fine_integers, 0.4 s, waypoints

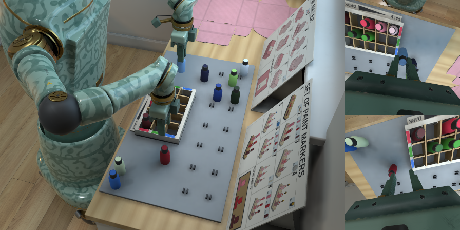R 481 -222 128, 0 0 -100, 0 100 0, 36. L 458 67 168, 0 0 -100, 0 100 0, 20. Base. Camera 718 -927 983, -19 65 -74, 96 28 -1
48143,-22214,12799,-2,31384,64,3573,45833,6706,16786,-33,-31366,6,1973,0,0,0

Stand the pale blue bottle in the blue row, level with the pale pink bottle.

49694,-26472,11718,9,31366,8,3573,48395,-1124,15760,-33,-31431,106,1584,8,-4,0
